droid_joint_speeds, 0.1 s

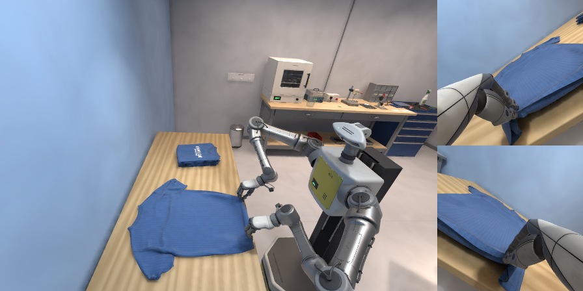R joints 95 47 -104 132 -152 82 -58, 529 -99 67, 27 5 -96, 96 0 27, 0, tips 17 45 135, 18 60 136, 5 56 135, -11 52 132. L joints 59 59 -91 141 3 -87 107, 529 142 68, 27 -5 -96, -96 0 -27, 0, tips 17 -43 135, 27 -55 136, 6 -56 135, -11 -51 132. Torso joints 659. Base. Camera 800 789 963, -9 -86 -50, -100 6 7

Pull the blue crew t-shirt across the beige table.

[-0.12, -0.02, -0.02, 0.03, -0.06, 0.00, 0.07, 1.00, 0.000, 0.000, 0.000, 0.000, 0.000, 0.000, 0.000, 0.000, 0.000, 0.000, 0.000, 0.000, -0.11, 0.00, -0.01, -0.02, -0.02, 0.08, 0.02, 1.00, 0.000, 0.000, 0.000, 0.000, 0.000, 0.000, 0.000, 0.000, 0.000, 0.000, 0.000, 0.000, 0.001, 0.000, 0.000, 0.00]
